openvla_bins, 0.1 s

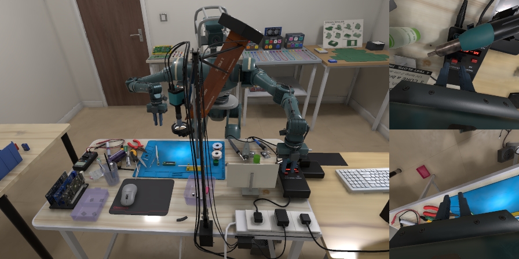R -214 -36 1335, 3 92 38, 97 7 -23, 20. L 397 169 955, 5 86 50, 99 0 -10, 24. Base. Camera 771, -6 -84 -54

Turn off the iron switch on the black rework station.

128 128 128 128 128 128 47 128 134 132 128 128 128 56 128 128 128
